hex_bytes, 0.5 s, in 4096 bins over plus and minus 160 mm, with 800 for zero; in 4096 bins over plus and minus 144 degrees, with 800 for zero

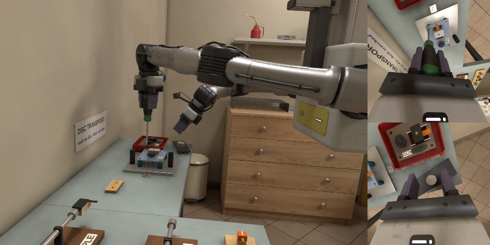R -1 257 1145, -55 82 15, 25 0 97, 50. L -120 143 978, 0 100 1, 83 0 -57, 29. Base. Camera 350, 1 20 98, 100 -5 0

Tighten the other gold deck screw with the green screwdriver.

80080080080080080076C8007FE82B7FB7FFA57FED800800800
